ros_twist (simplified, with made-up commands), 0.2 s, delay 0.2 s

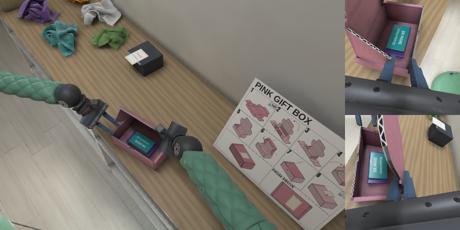R 710 -128 154, 27 76 -59, 84 12 53, 7. L 621 50 112, 25 -67 -69, -97 -15 -21, 30. Base. Camera 310 -502 1037, 45 36 -82, 63 -78 0

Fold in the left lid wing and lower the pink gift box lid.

right_twist: {linear: {x: -0.028, y: -0.002, z: -0.026}, angular: {x: 0.05, y: -0.35, z: 0.03}}
right_gripper: {position: 0.000}
left_twist: {linear: {x: 0.000, y: 0.000, z: 0.000}, angular: {x: 0.00, y: 0.00, z: 0.00}}
left_gripper: {position: 0.030}
cmd_vel: {linear: {x: 0.000, y: 0.000}, angular: {z: 0.00}}
